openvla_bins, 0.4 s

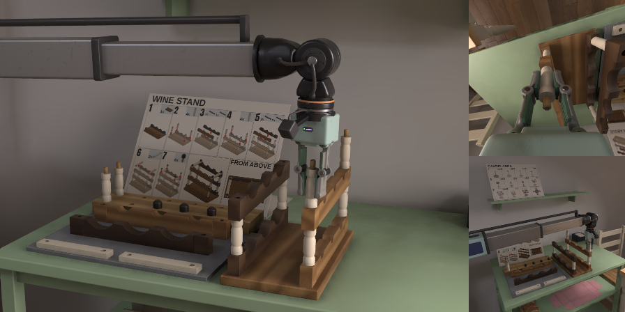R 138 56 1209, -2 97 22, -84 -14 52, 20. Camera 1336, 1 -97 -23

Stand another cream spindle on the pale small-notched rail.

128 125 127 128 128 128 108
